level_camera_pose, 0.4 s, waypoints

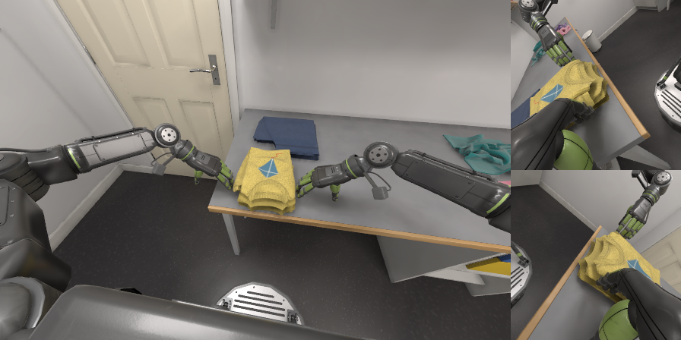R 207 489 311, -1 100 1, -99 -1 15, 96, tips 15 -12 123, 21 105 124, 4 106 125, -13 106 122, -28 104 102. L -151 495 364, 1 100 1, -99 1 13, 96, tips 15 12 123, 21 -106 124, 4 -106 125, -13 -107 122, -28 -104 103. Base. Head 9 49. Camera 1344, 0 75 66, 100 0 0
R552622328499600501401499515096t500500500i500500500m500500500r500500500l500500500 L462624341501600501401501513096t500500500i500500500m500500500r500500500l500500500 B500500500 E500500

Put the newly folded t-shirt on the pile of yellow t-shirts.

R551622328 L464624341501600501401501513096t500500501i500501501r500501500l500499500 E501500
